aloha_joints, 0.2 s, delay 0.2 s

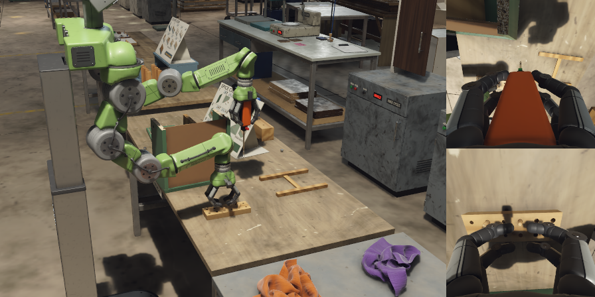R joints -9 -26 61 65 136 125 -33, 437 -142 39, 0 0 -100, -100 3 0, 18, tips 18 -17 130, 18 17 130, -18 17 130, -18 -17 131. L joints -17 32 70 11 119 149 -36, 599 37 301, 0 0 -100, 99 13 0, 35, tips 20 24 145, 18 -27 146, -18 -24 146, -18 26 146. Torso joints 753. Base. Camera -167 -1741 988, 33 86 -39, 94 -35 0
[-0.301, 0.554, 1.227, 0.198, 2.076, 2.602, -0.636, 0.28, 0.020, 0.024, 0.145, 0.018, -0.027, 0.146, -0.018, -0.024, 0.146, -0.018, 0.026, 0.146, -0.160, -0.460, 1.070, 1.142, 2.376, 2.174, -0.576, 0.14, 0.018, -0.017, 0.130, 0.018, 0.017, 0.130, -0.018, 0.017, 0.130, -0.018, -0.017, 0.131, 0.753, 0.000, 0.000, 0.000]

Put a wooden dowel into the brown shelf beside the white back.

[-0.301, 0.554, 1.230, 0.195, 2.074, 2.604, -0.638, 0.16, 0.019, -0.006, 0.132, 0.015, 0.017, 0.123, -0.021, 0.019, 0.122, -0.021, -0.017, 0.124, -0.157, -0.439, 1.012, 1.139, 2.416, 2.104, -0.536, 0.15, 0.018, -0.017, 0.131, 0.018, 0.017, 0.131, -0.018, 0.017, 0.131, -0.018, -0.017, 0.130, 0.754, 0.000, 0.000, 0.000]
